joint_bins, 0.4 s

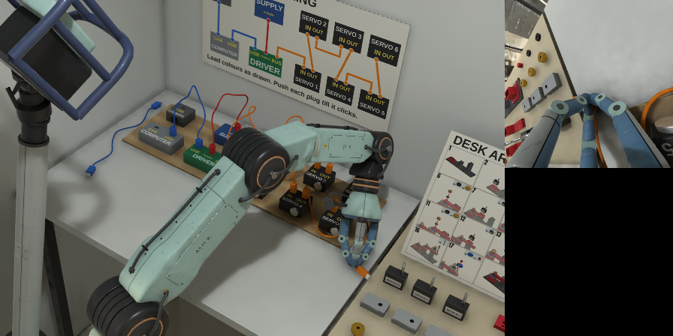R joints 19 34 67 -22 96 -40, 433 -253 21, -59 -26 -76, 69 32 -65, 0, tips 0 -4 148, 5 5 149, -7 4 149. Torso joints 55. Base. Camera -607 -607 1152, 66 40 -64, 56 -83 5

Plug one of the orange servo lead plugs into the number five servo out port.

127 123 137 129 125 131 31 128 128 128 128 128 128 128 128 128 128 128 128 128
